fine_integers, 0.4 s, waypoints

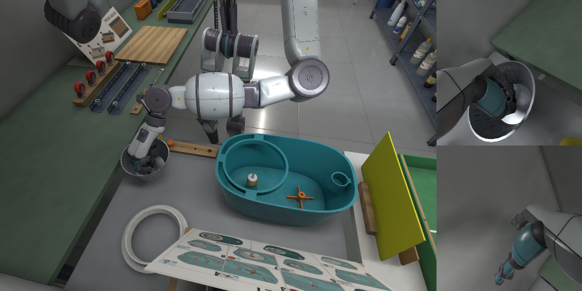R 727 -32 779, 68 60 -43, 70 -71 11, 119, tips 21 -14 152, 30 130 154, 6 130 155. L 641 -38 73, 1 0 -100, -99 13 -1, 14, tips 22 -38 153, 34 -72 154, 9 -73 154. Camera 973 385 749, -57 -26 -78, -38 92 -2
72658,-3160,77889,-22067,-9941,-14570,11900,2130,-1357,15191,2994,12958,15361,575,13026,15452,64133,-3830,7290,-20650,23637,-101,1374,2236,-3836,15297,3386,-7239,15388,938,-7260,15449

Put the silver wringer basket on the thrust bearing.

72651,-3201,77882,-22074,-9935,-14572,11900,2125,-1353,15192,2996,12954,15362,572,13023,15453,63608,-1286,16542,-22039,22375,-10,31,2254,-5323,14906,3262,-6617,15157,890,-6492,15140
